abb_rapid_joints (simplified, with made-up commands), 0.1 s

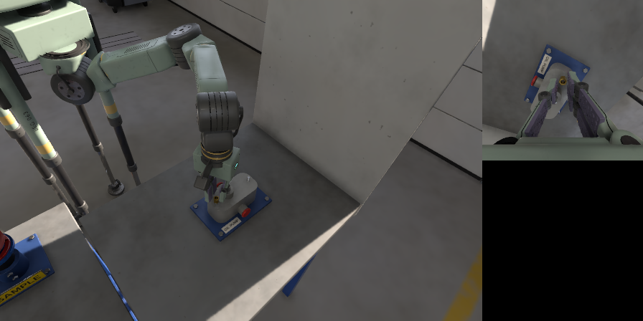R joints -39 110 85 83 71 97 30, 780 -51 945, 0 0 -100, -97 -23 0, 17. Torso joints 589. Base. Camera 1012 -368 1501, -32 59 -74, 83 55 7
MoveAbsJ [-38.8,110.2,84.9,83.1,70.5,97.3,30.4], v10, fine, tool0;
g_MoveTo 17.0;
Set_torso [589.4];
Set_base [0.0,0.0,0.0];

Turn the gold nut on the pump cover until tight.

MoveAbsJ [-38.9,113.2,87.9,82.8,67.1,94.9,2.0], v150, fine, tool0;
Set_base [0.0,0.2,0.0];
